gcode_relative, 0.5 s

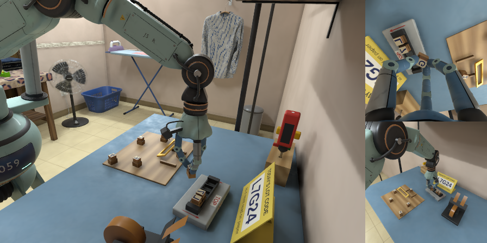R 602 152 99, 1 -4 -100, -58 81 -3, 13, tips 0 -26 147, 7 5 147, -8 6 148. Base. Camera 769 -322 442, -35 85 -40, 91 41 5

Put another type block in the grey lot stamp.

G91 G1 X32.7 Y-13.8 Z-0.3 A-0.4 B2.9 C38.9 S0.2
